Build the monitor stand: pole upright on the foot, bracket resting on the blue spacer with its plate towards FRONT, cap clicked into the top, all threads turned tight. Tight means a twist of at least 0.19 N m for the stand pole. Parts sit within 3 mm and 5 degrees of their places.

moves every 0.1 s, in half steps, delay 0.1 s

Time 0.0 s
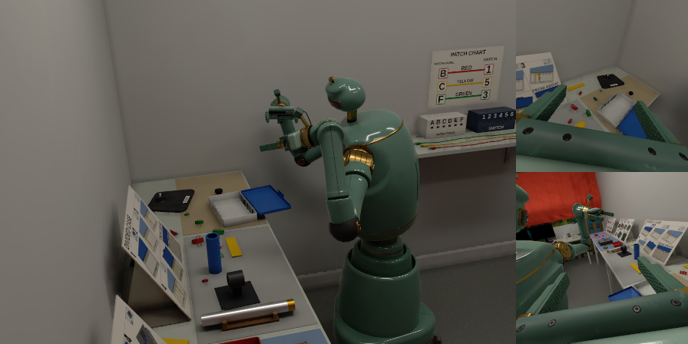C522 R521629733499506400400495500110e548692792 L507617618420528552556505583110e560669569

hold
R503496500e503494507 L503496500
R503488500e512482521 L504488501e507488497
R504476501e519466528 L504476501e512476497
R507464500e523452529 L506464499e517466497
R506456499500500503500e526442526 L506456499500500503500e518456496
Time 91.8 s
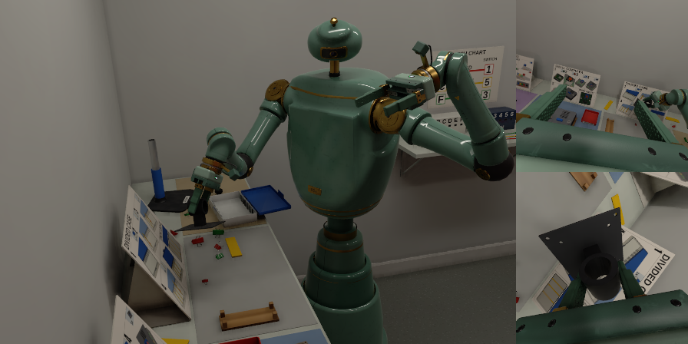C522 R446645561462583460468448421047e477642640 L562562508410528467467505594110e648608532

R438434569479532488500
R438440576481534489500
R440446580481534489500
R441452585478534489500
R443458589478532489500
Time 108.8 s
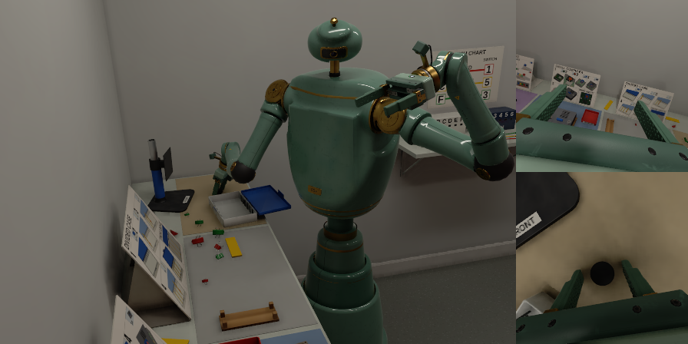C522 R446710737466593515540500592057e480655658 L562562508410528467467505594110e648608532

R500500500500500500460
R500498500500500500466
hold
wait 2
R502482501
R502460501
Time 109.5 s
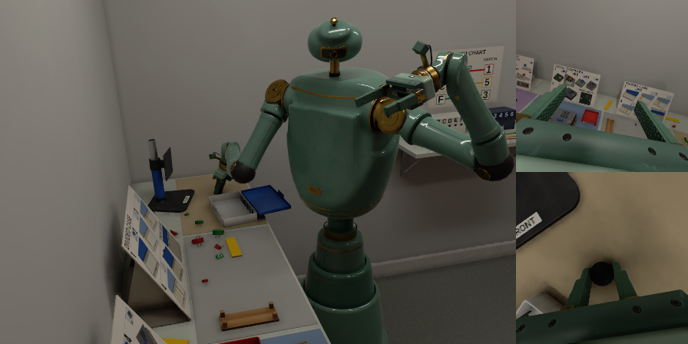C522 R446710737466593515540500592034e480655658 L562562508410528467467505594110e648608532

R498436499498502499500
R496418499497508498500
R493404500495514496500e457470501
R488394499495520496500e443458503
R484390498495522494500e436446503
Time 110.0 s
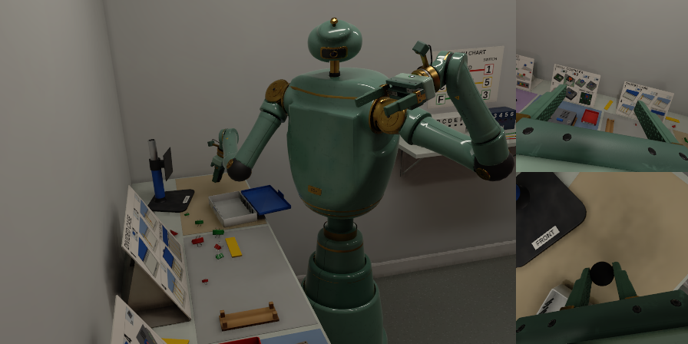C522 R445690736468594515546501589034e472649657 L562562508410528467467505594110e648608532

R480388498493524493500
R474388496493526493500
R469390495493526493500
R463394493493526493500
R455396490492526494500
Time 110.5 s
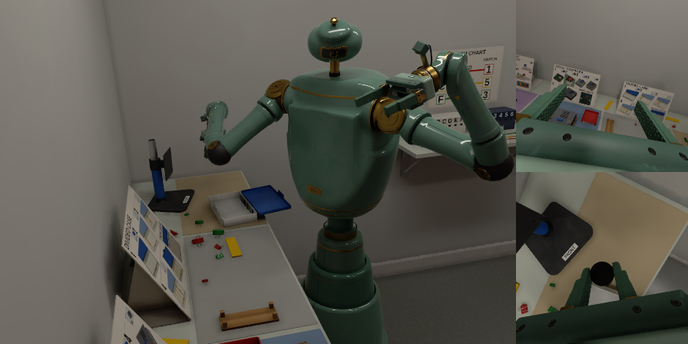C522 R438661735478596516565502576034e455629658 L562562508410528467467505594110e648608532

R442404488494524495500
R432414485495524494500
R420426481495524494500
R411440480495524494500
R402454479494524495500
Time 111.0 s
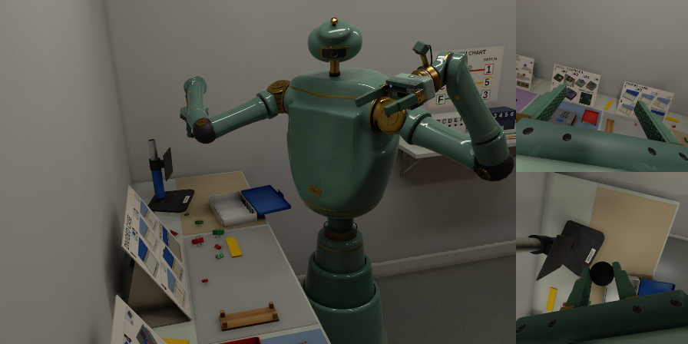C522 R421638731487598515580502560034e447611660 L562562508410528467467505594110e647608532

R396468477495524496500
R392480476495524496500
R390490475494524498500e483476557
R399500476494522498500
R412508478496518499500
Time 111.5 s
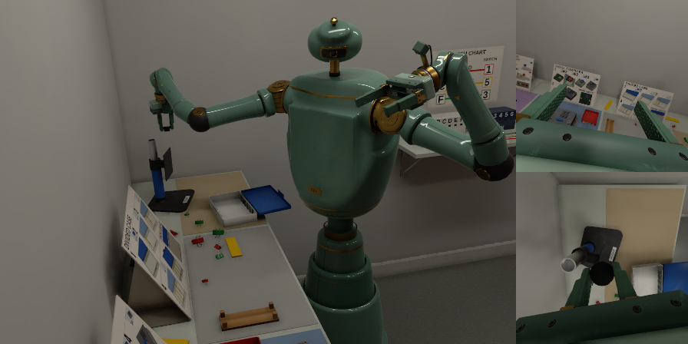C522 R393631725497599512592498540034e443604674 L562562508410528467467505594110e647608532

R440518484494512501500
R467522491496508502500
R486514495
hold
hold
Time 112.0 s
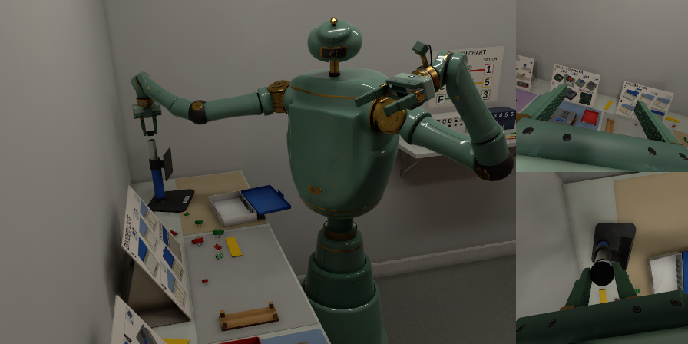C522 R382635722499599510595498531034e442603682 L562562508410528467467505594110e648608532

hold
R502510501497498500500
R503520500497496500500
R503522500
R502520501500498500500
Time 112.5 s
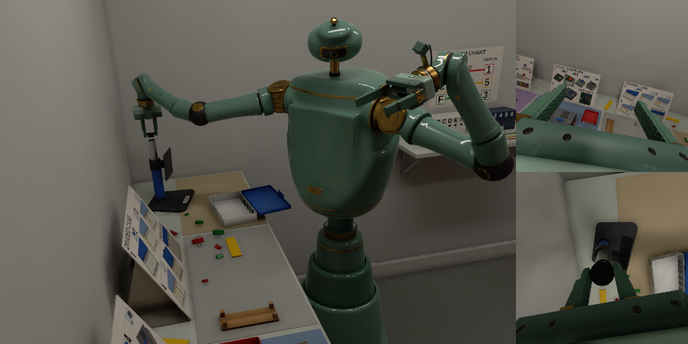C522 R383638722498600509594499533034e443606681 L562562508410529467467505594110e648608532

R498512506
R496504509502500501500
R499500509509500504500
R499500504519500508500
R502500501526500509500
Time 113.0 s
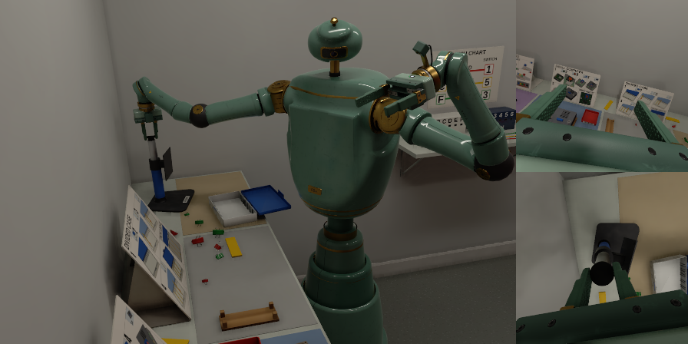C522 R382640723496599513594499534034e443609679 L562562508410528467467505594110e648608532

R503500500529500508500
R501502498526500509500
R500502497521500508500
R501502498512500504500
hold
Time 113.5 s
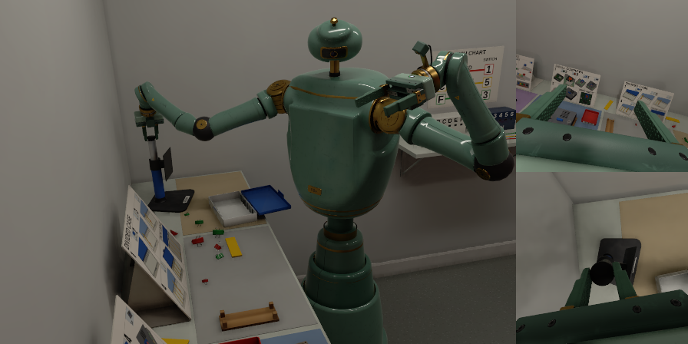C522 R383640722489594533594499533034e447619673 L562562508410529467467505594110e647608532

hold
hold
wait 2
R500504500502498501505
R499508502
R500512500
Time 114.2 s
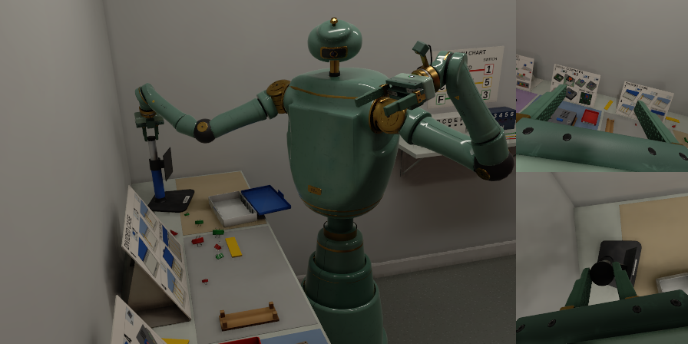C522 R383641722489593534594499534034e447620672 L562562508410528467467505594110e648608532

R500512500
R500516500
R499518502500500500505
R499518502
hold
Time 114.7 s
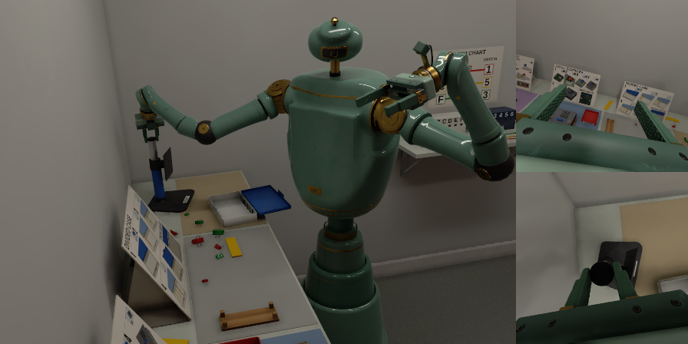C522 R383642722488593536594499534035e448621672 L562562508410528467467505594110e648608532

hold
R500506500497500498490
R500496500
R500494500
hold
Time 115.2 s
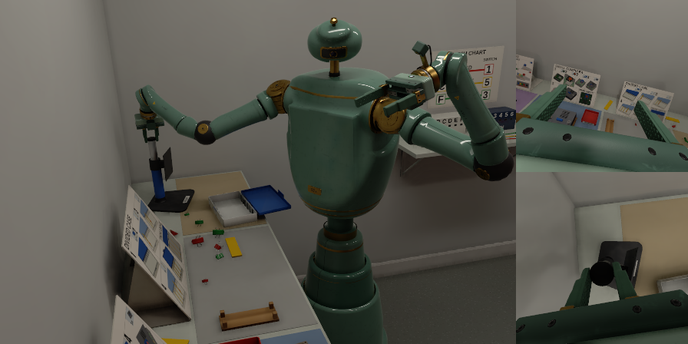C522 R383642722489593535594499534034e447620672 L561562508410529467467505594110e648608532

hold
hold
hold
R502494501500500500517
hold
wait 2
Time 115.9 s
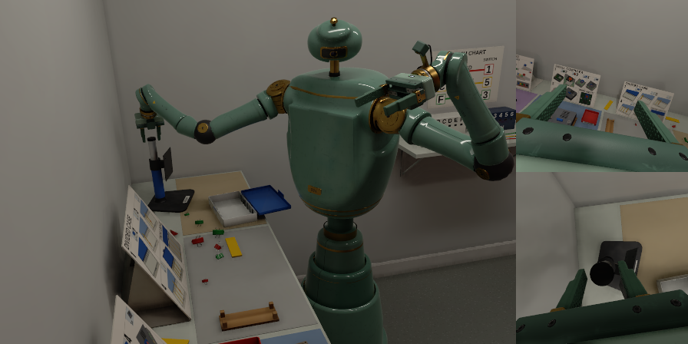C522 R383641722489593535594499534051e447620672 L562562508410528467467505594110e648608532

R500500500
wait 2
R502482494
R505462486
R505444476499500502500
R505432469496498505500
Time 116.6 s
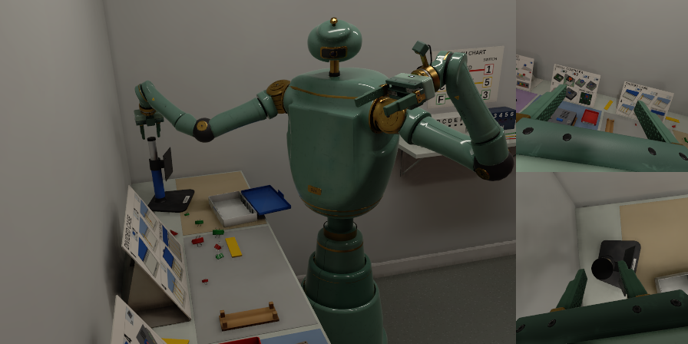C522 R383634720488593534594499534051e446616669 L562562508410529467467505594110e648608532

R500424458490494510500
R495420449483492517500
R489416443479490522500
R487418443478488524500
R487430449479488522500e501458478
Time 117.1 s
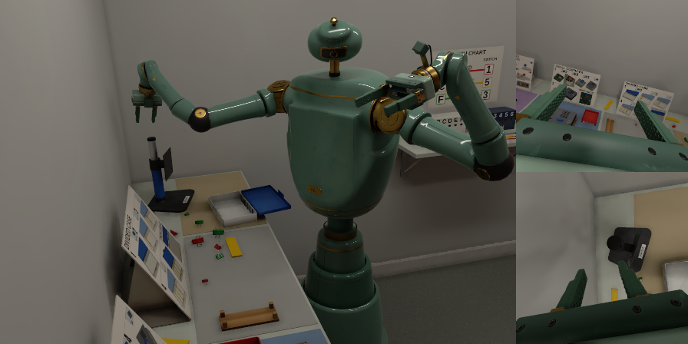C522 R382615708473594521590517540051e445605661 L562562508410528467467505594110e648608532

R491446461483492517500
R494470478490496510500
R497490493
hold
hold
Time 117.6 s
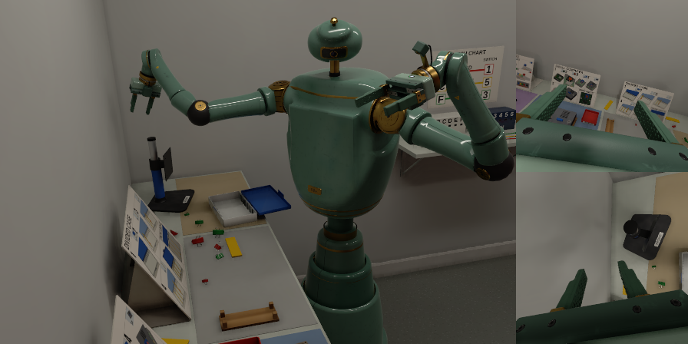C522 R380606701463592511586530542051e446598658 L562562508410529467467505594110e648608532

hold
hold
hold
hold
hold
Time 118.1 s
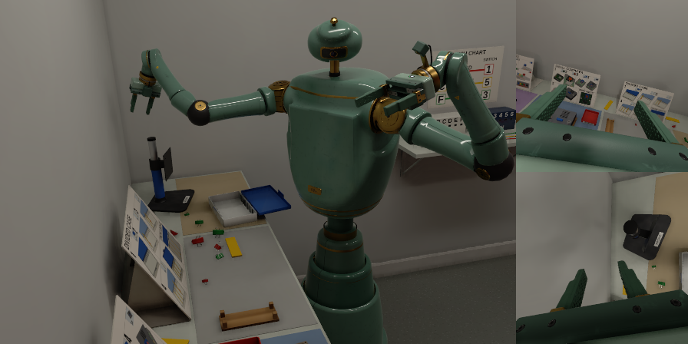C522 R380606701463592511586530542051e446598658 L562562508410528467467505594110e648608532

hold
hold
hold
hold
hold
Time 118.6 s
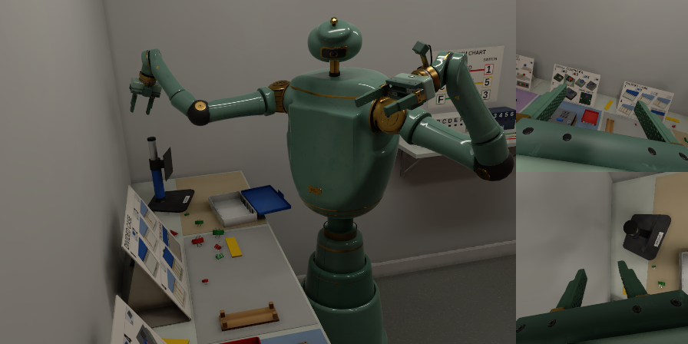C522 R380606701463592511586530542051e446598658 L562562508410528467467505594110e648608532

done
